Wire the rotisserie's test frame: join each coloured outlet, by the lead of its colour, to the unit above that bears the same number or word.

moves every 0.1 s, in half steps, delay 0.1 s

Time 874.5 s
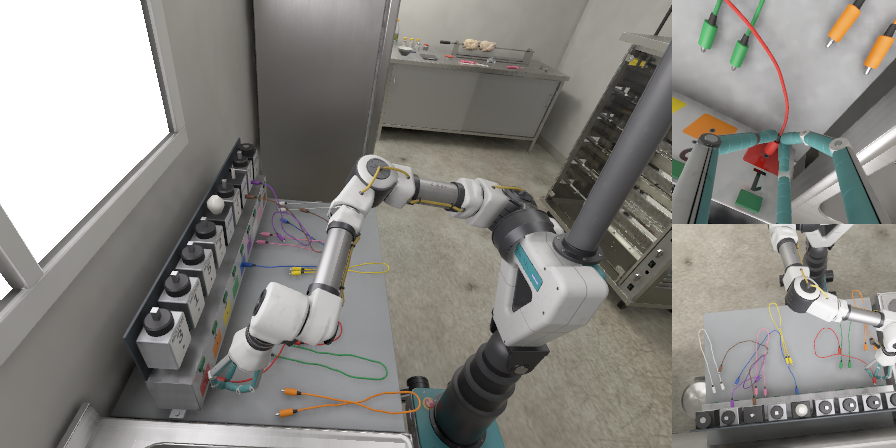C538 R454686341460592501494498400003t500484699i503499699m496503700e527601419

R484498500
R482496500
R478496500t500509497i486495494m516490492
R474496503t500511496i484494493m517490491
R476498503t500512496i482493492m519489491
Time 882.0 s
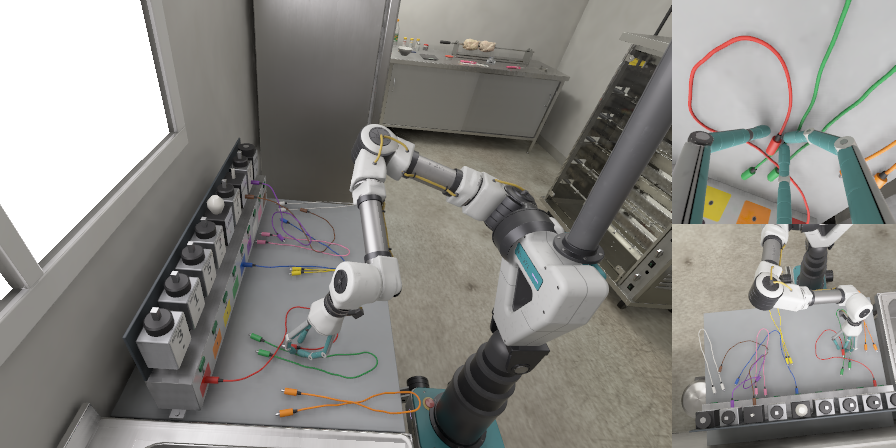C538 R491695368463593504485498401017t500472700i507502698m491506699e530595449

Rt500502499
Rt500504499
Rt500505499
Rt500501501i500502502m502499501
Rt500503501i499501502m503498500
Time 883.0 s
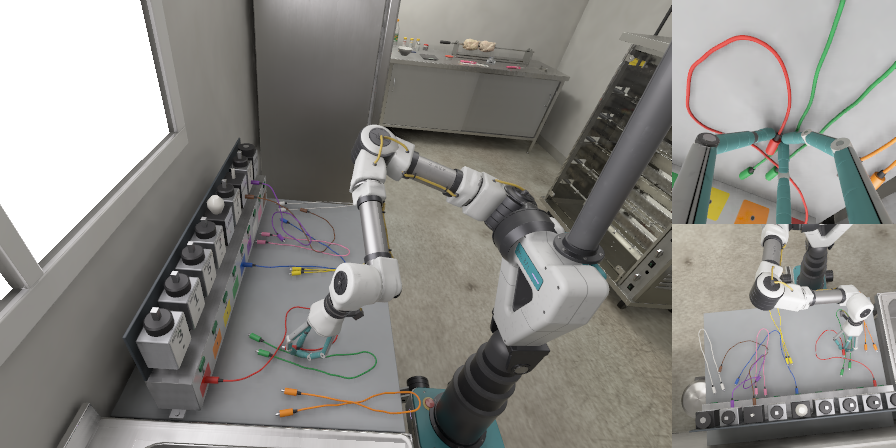C538 R491694367463593504485498401007t500481700i504501699m494503701e530595449

Rt500502499i498501499m505498498
Rt500507498i493497497m510495496
Rt500511497i488495495m515492494
Rt500513496i485493493m518490492
R502502500
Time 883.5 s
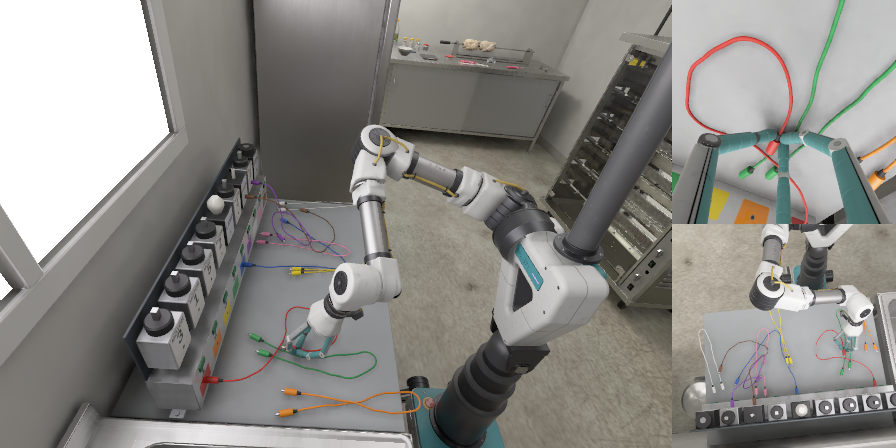C538 R490694367462593504485498401004t500483699i502499699m495503700e530595449

R506486499i486494494
R510466499
R512448499
R514442498
R510458499
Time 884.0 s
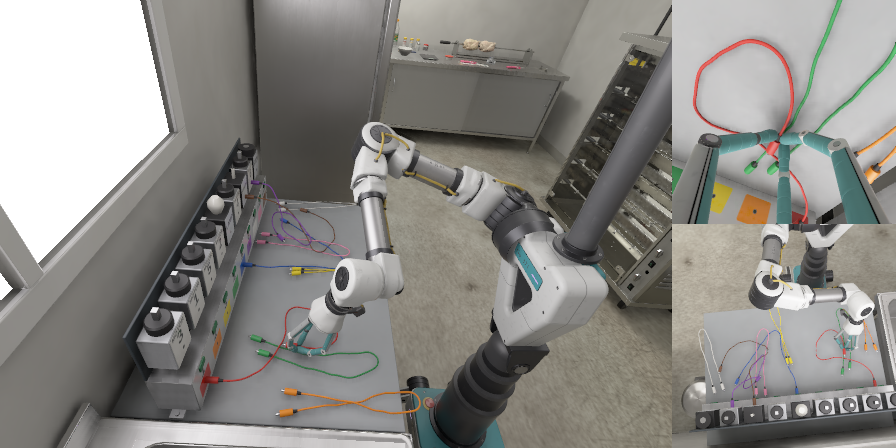C538 R491690367463593504485498401003t500484699i502499699m495503700e531592450

hold
hold
R502498498
hold
R504496496
R510490483
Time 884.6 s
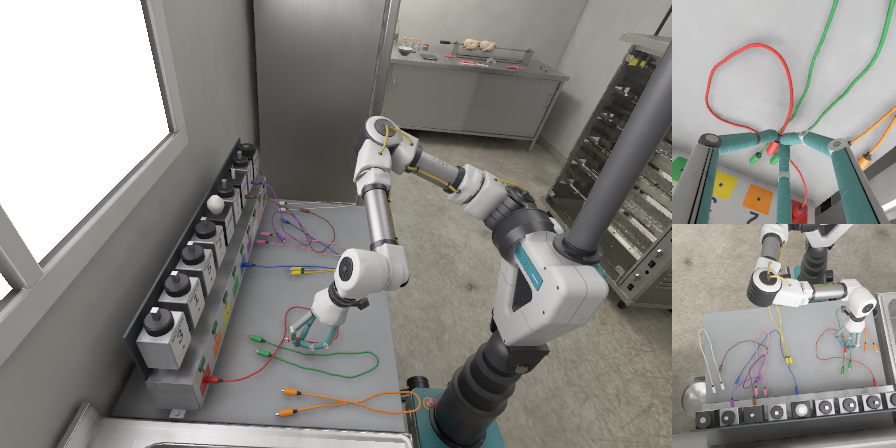C538 R492685367463593504485498401003t500484699i502499699m495503700e532590451

R516478464500498502500e499486470
R517462434500494502500e498476446
R508446413500492502500
R488438413502490502500
R463434436500490502500
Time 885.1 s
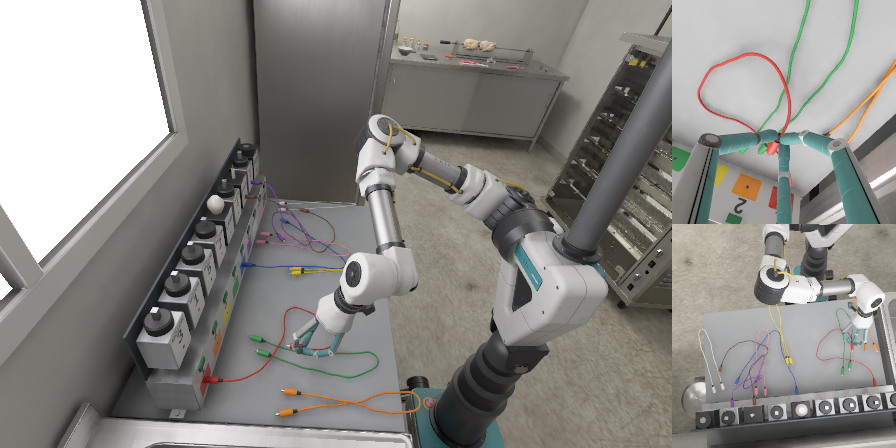C538 R494680358462592503487498401003t500484699i502499699m495503700e532586443

R435432477500490502500
R413432516498490502500
R400432543500490502500e508492539
R395432554500490502500e508492535
R395438552500490502500e507494529
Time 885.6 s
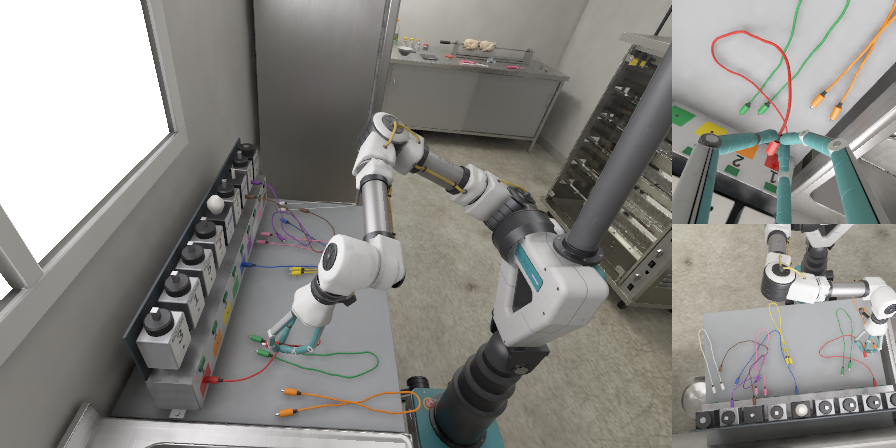C538 R480666353461592501495498400003t500484699i502499699m495503700e532583441

R400446543500492502500
R419464529
R441478515500498502500
R470490503
hold
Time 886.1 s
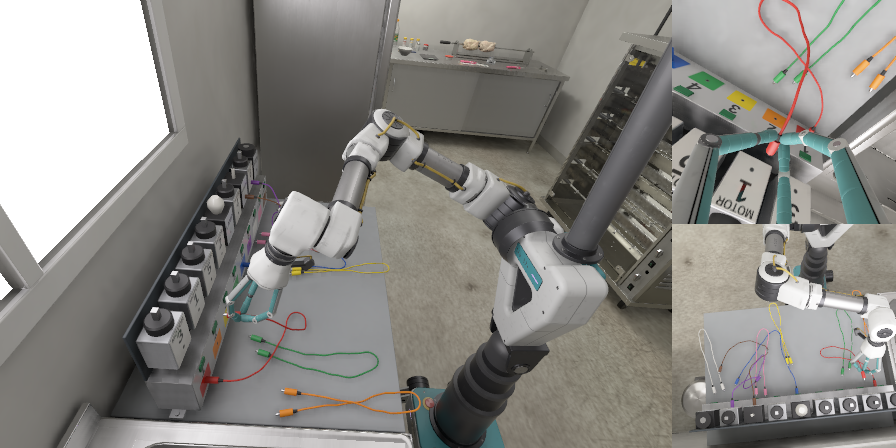C538 R460656362461592498500498400003t500484699i502499699m495503700e533583444

hold
hold
R478496500502510496500t500512496i484493493m519489491
R458496501501518492500t500513496i483492492m520488490
R450496500
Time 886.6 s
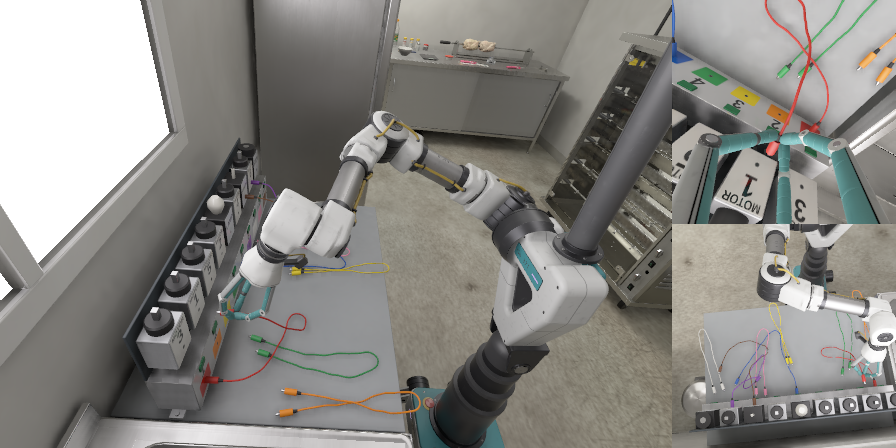C538 R456655363461592500497499400003t500484699i502499699m495503700e533583442

R459498497500508496500i482492492
R472496499
R480496500
R484498500
R486498498
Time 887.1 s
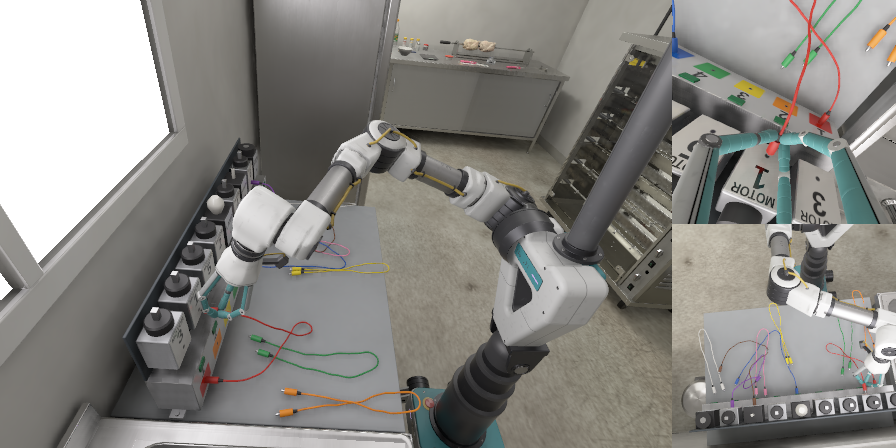C538 R448655363464593502492499400003t500484699i502499699m495503700e531586435

R486498498e496504482
R484496498
R478496500m520488490
R474496501
R476498501t500511497i485494493m514489493
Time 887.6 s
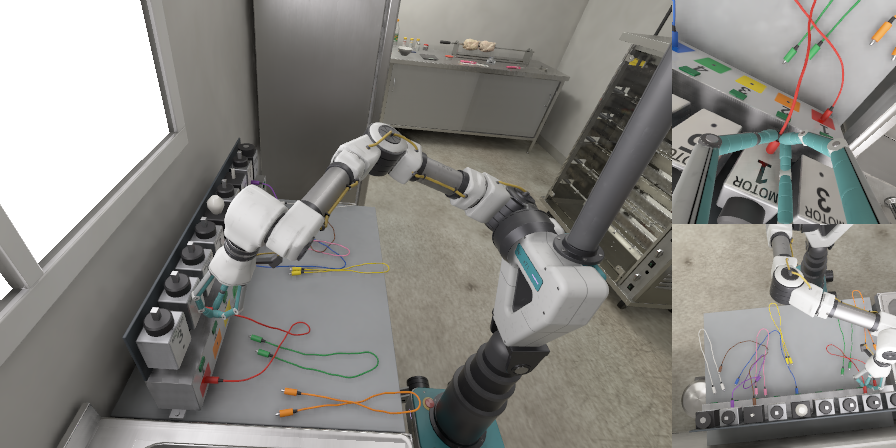C538 R445655363465593502492499400002t500484699i502498699m499503699e530587432

R486498500t500506499i491498497m507493497
R496500500
R508500499
R510500499t500507498
hold
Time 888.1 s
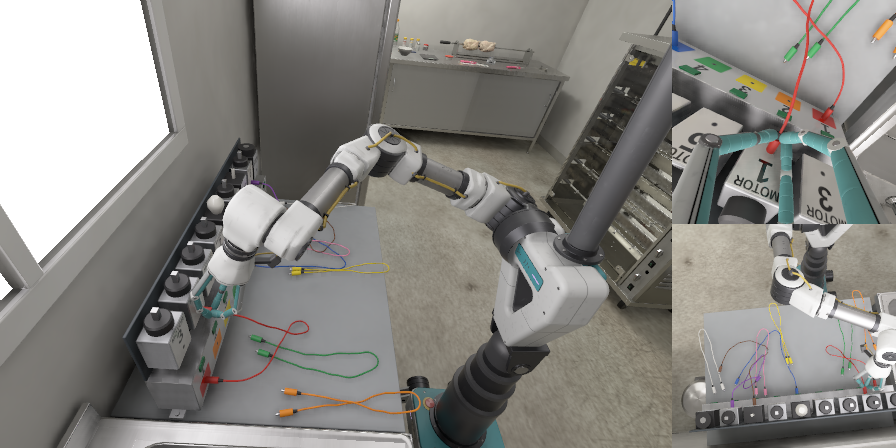C538 R445655363464593502491499400003t500484699i503498699m498505700e530587432

R508500499m509491495
hold
hold
Rt500495500i502505500m495499500
R504498498t500496499m495499499
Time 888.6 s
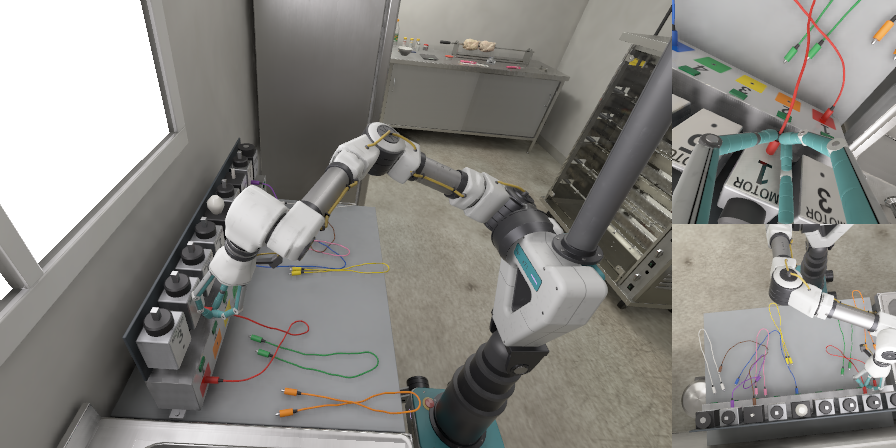C538 R445655363464593502492499400003t500484699i502498699m498505700e530587433

Ri503505500m495499499
Rt500494500i504504500m497500499
Rt500493501i505503501m498501500
Rt500495501
hold
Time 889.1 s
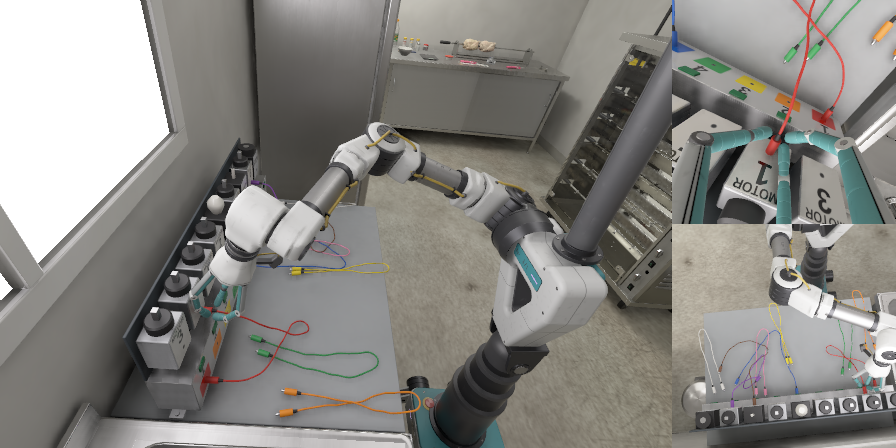C538 R446655363464593502492499400017t500474699i508505699m491505699e530587433

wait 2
R508486497
R518474496
R538460500500504500500e512472513
R561458503500506500500e517464528
R584478515500512502500e519462542
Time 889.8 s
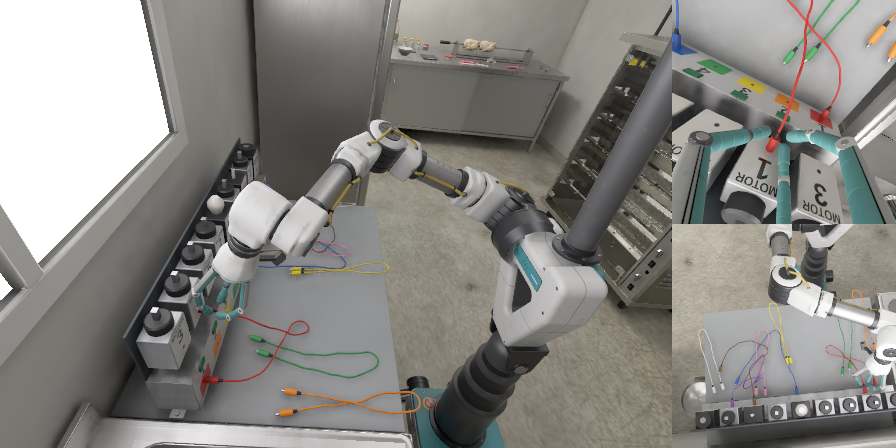C538 R448652363464593502491498400019t500474699i509505700m491505700e531585435

R599508525500518502500e518474556
R603538537502522502500e517484558
R597550541500524502500e514492557
R579548537500520500500
R558534530500516500500
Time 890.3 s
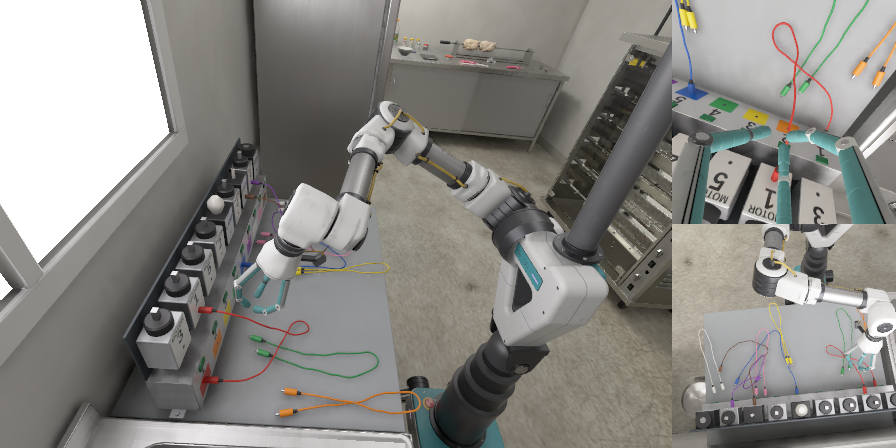C538 R468654369463592507479499402019t500474699i509505700m491505700e536578447

R532518517
hold
hold
hold
hold
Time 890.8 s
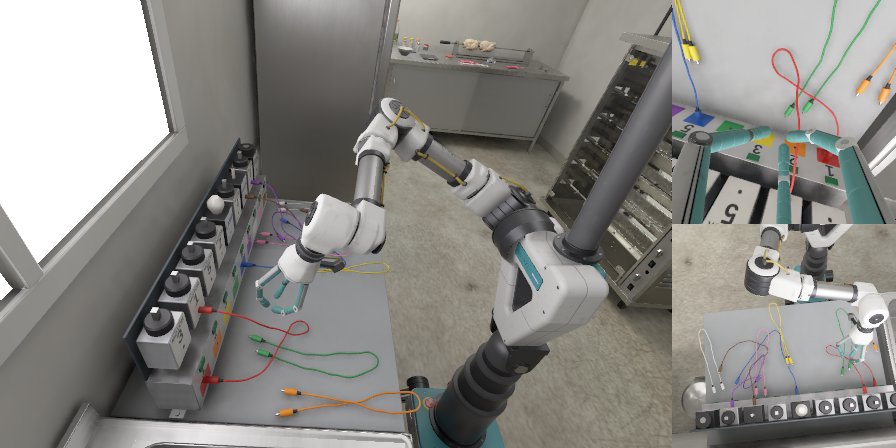C538 R475659374463592509472498404019t500474699i509505700m491505700e537578451

R494520505500498500500
R485542514500496500500
R480562520500496498500
R480568522500496498500
R487584513e485544510
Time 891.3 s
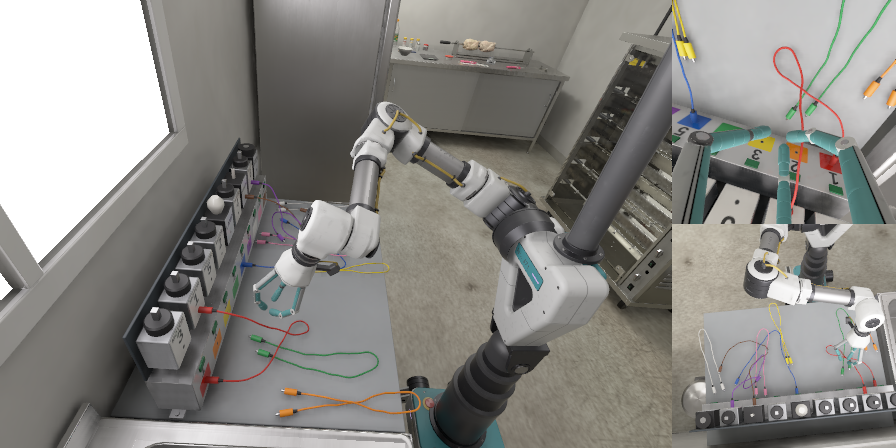C538 R473665376463593509473499404019t500474699i509505700m491505700e535582453

R494602505
R499606494
R500592484
R502562464
R503534441e482520448
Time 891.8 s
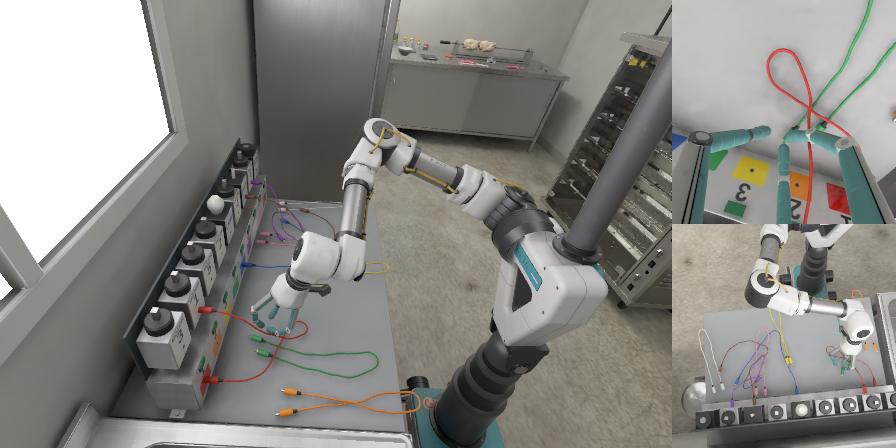C538 R471686377464593508474499403019t500474699i509505700m491505700e531593452

R504516427
R503508423
R504512443
R500518466
R502522486i504502500
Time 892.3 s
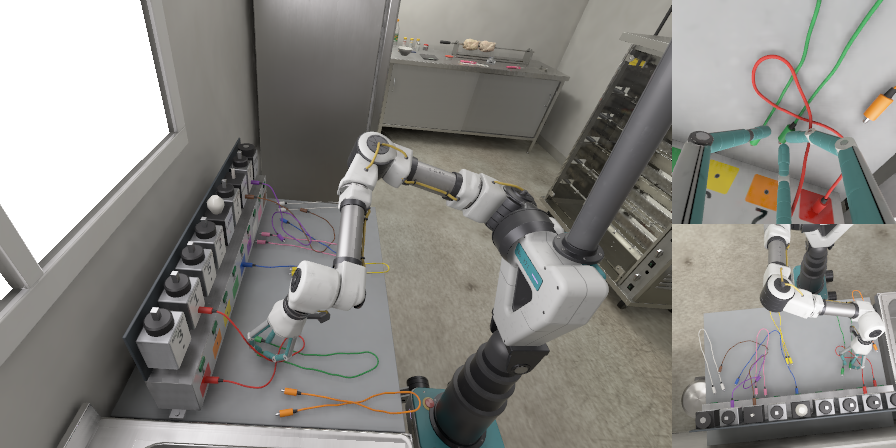C538 R471691363464593509474499403017t500474699i507504699m491505700e528596440

R502522496i507502501
R508512497i503501500
R515504494i501500501
R521504494i501500502
R521504494i503499502
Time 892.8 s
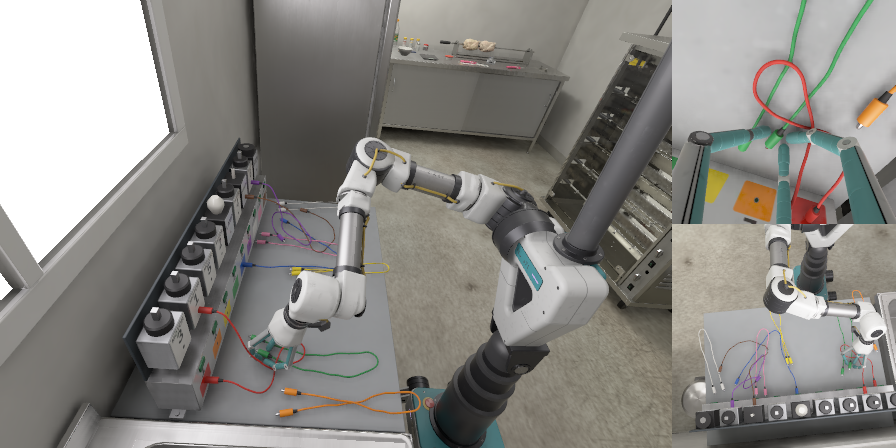C538 R472695362464593508474498403018t500474699i507505698m491505700e527599438

Ri506500502
Rt500499501i510501503
Ri511501503
Rt500498502
Ri511501503
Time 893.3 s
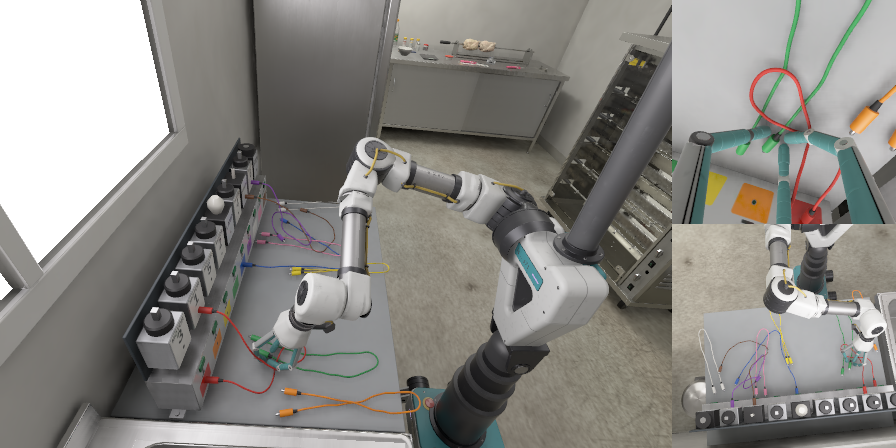C538 R474694361463593508474498403017t500474700i507503698m491505700e527598438

Rt500504500i499500501m503499500
R504506500t500508499i497500501m505498500
Rm505497500
Rt500506500i497498501m505497500
Rt500505500i497498501m506497500
Rt500506500i496498500m507497499
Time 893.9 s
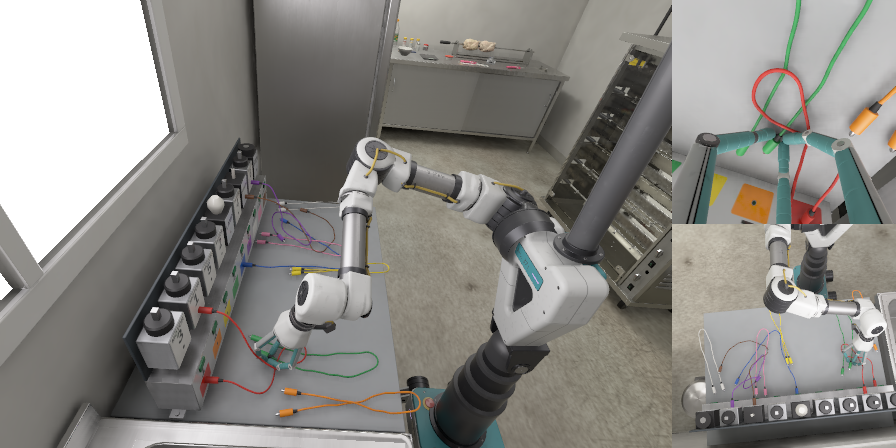C538 R474695361464593508474499403008t500480700i504502699m494503700e527598438

Rt500502499i498500499m504498498
Rt500506498i493497497m511495495
Rt500510497i488493495m516491493
Rt500513496i484492493m519490491
R502500500
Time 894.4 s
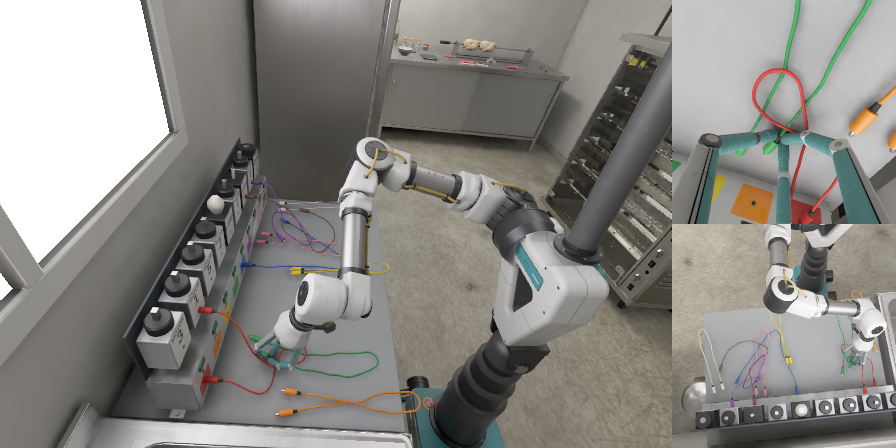C538 R474695361464593508474499403004t500484699i503500699m495503701e527599438

R506484499
R510464499m518490492e507476507
R512446499t500509498i487494495m516491493e509468507
R514442498t500507498i489495496m514493494e511464509
R510460499
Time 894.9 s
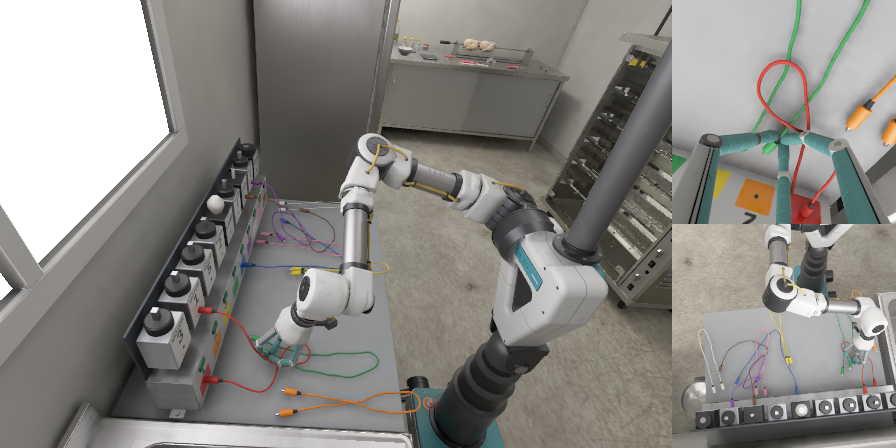C538 R475690361464593508474498403002t500485699i502500699m495502701e528595439

hold
R502494498
R502496498m514492494
hold
hold
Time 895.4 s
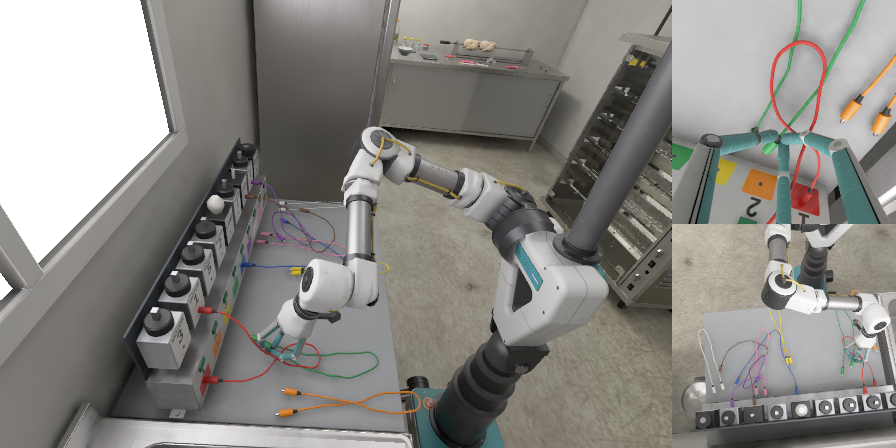C538 R476685361464593508474499403003t500485699i503500699m495503701e529592439

hold
R502496516500496500500
R502494538500494502500
R504490574500488502500
R505488600500484502500
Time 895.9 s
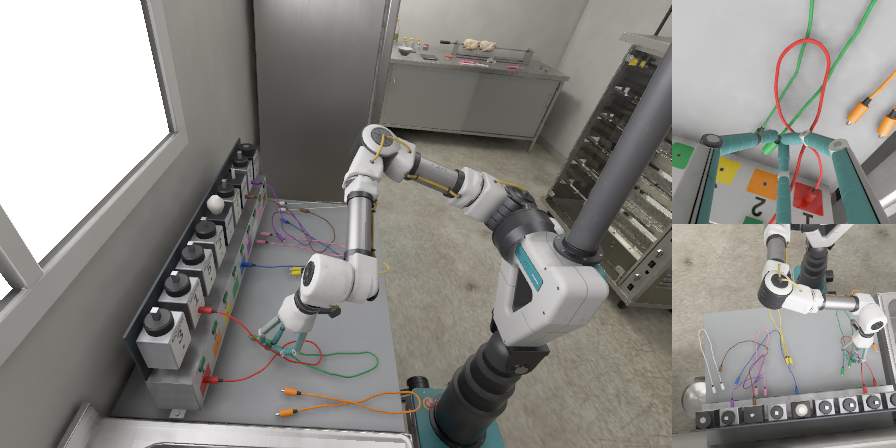C538 R476685365463593507477498403003t500485699i503500699m495502701e529592442

R500486621500480502500e538496626
R494490627500480502500e547500628
R486492628502478502500e552502621
R478500623502480502500e553510613
R464504609502482502500
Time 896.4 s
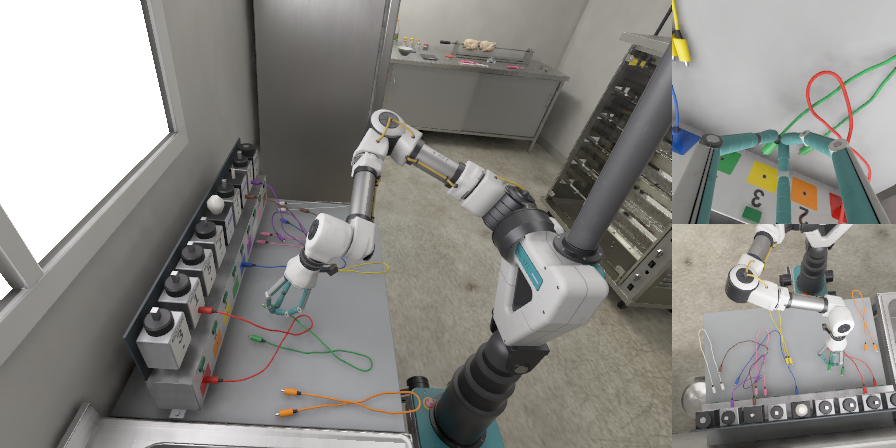C538 R474683392461592502492498400003t500485699i503500699m495502701e538591468

R458512587502486500500
R458516555502490500500
R465516526
R479508508
R492502499500500502500
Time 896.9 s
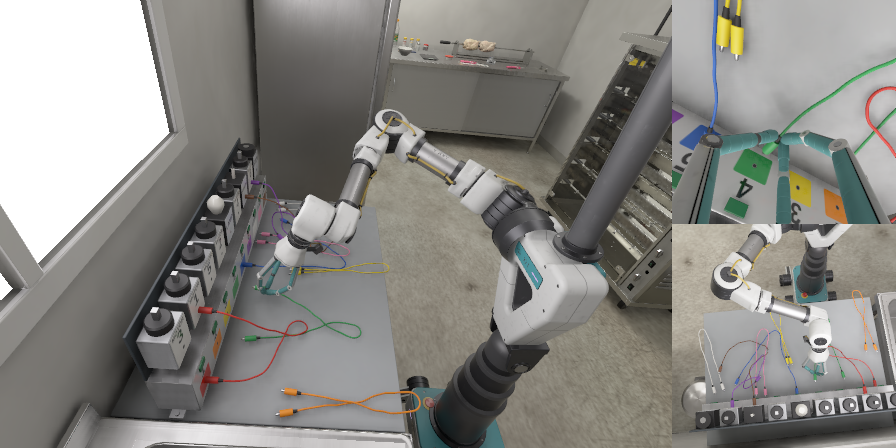C538 R465686406461592499500499400003t500485699i503500699m495502701e543595481

hold
hold
hold
R488496501501492488500
R476494505501484474500
